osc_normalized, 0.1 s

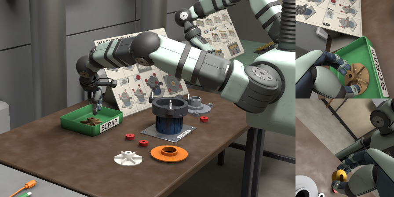R 426 -248 178, -1 -1 -100, -100 8 1, 20, tips 12 23 104, 20 55 105, 5 56 105, -9 36 46. L 638 149 73, 0 0 -100, -49 87 0, 32, tips 13 -17 104, 20 -62 106, 5 -61 105, -8 -34 55. Base. Camera -331 1405 643, 49 -81 -32, -85 -53 3

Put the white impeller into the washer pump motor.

[-0.001, 0.003, 0.001, 0.000, 0.000, 0.000, 0.89, 0.000, 0.000, 0.000, 0.000, 0.000, 0.000, 0.000, 0.000, 0.000, 0.000, 0.000, 0.000, -0.124, 0.075, -0.004, -0.003, 0.004, 0.045, 0.21, 0.000, 0.000, 0.000, 0.000, 0.000, 0.000, 0.000, 0.000, 0.000, 0.000, 0.000, 0.000, 0.000, 0.000, 0.000]
